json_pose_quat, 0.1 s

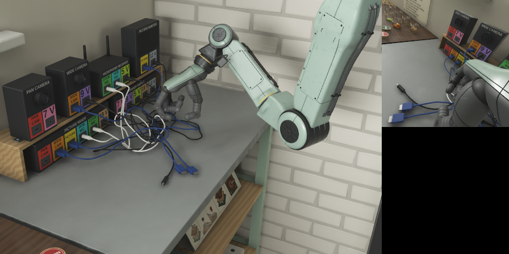R 499 -46 112, -13 25 -96, 88 47 1, 17, tips 22 31 129, 23 81 131, 8 53 89, -14 49 80. Base. Camera -47 1004 707, 39 -80 -46, -90 -45 2
{"arm": {"position": [0.499, -0.046, 0.112], "rotation": [0.120, -0.508, -0.850, -0.076], "gripper": 0.017, "thumb": [0.022, 0.031, 0.129], "index": [0.023, 0.081, 0.131], "middle": [0.008, 0.053, 0.089], "ring": [-0.014, 0.049, 0.080]}, "base": [0.000, 0.000, 0.000]}

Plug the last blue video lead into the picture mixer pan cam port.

{"arm": {"position": [0.475, -0.024, 0.091], "rotation": [0.127, -0.382, -0.914, -0.055], "middle": [0.008, 0.052, 0.089], "ring": [-0.014, 0.049, 0.079]}}
